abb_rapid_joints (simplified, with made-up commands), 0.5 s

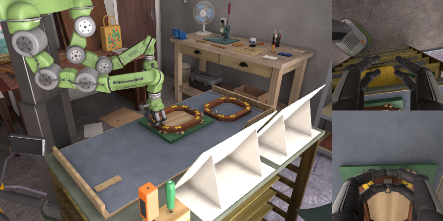R joints -22 17 54 27 139 120 11, 571 -2 937, 0 0 -100, -87 50 0, 0, tips 19 -8 130, 18 5 130, -18 10 131, -18 -10 131. L joints 38 -26 73 69 111 159 -60, 368 424 984, 0 0 -100, 67 75 0, 32, tips 19 24 146, 18 -24 147, -18 -24 147, -18 24 147. Torso joints 783. Base. Camera 1038 -1098 1633, -31 83 -46, 94 34 -2
T_ROB_R: MoveAbsJ [-21.6,16.7,54.1,26.5,139.3,119.9,10.7], v10, fine, tool0;
T_ROB_R: g_MoveTo 0.0;
T_ROB_R: Set_thumb [18.6,-7.9,130.2];
T_ROB_R: Set_index [18.4,5.0,129.9];
T_ROB_R: Set_middle [-18.4,9.5,130.9];
T_ROB_R: Set_ring [-18.4,-9.9,130.9];
T_ROB_L: MoveAbsJ [38.5,-25.8,73.3,69.4,110.8,158.8,-59.5], v10, fine, tool0;
T_ROB_L: g_MoveTo 32.3;
T_ROB_L: Set_thumb [18.8,24.1,146.5];
T_ROB_L: Set_index [18.4,-24.2,146.7];
T_ROB_L: Set_middle [-18.4,-24.0,146.6];
T_ROB_L: Set_ring [-18.4,24.4,146.6];
Set_torso [783.5];
Set_base [0.0,0.0,0.0];

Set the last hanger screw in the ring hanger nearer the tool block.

T_ROB_R: MoveAbsJ [-21.6,16.9,53.2,26.6,139.7,119.2,11.1], v10, fine, tool0;
T_ROB_R: g_MoveTo 6.2;
T_ROB_R: Set_thumb [18.6,-14.5,130.7];
T_ROB_R: Set_index [18.4,13.1,130.4];
T_ROB_R: Set_middle [-18.4,14.1,130.4];
T_ROB_R: Set_ring [-18.4,-13.4,130.3];
T_ROB_L: MoveAbsJ [38.4,-25.7,73.3,69.3,110.8,158.8,-59.5], v10, fine, tool0;
T_ROB_L: Set_index [18.4,-24.4,146.0];
T_ROB_L: Set_middle [-18.4,-23.9,146.6];
T_ROB_L: Set_ring [-18.4,24.9,146.5];
Set_base [-0.1,0.0,0.0];
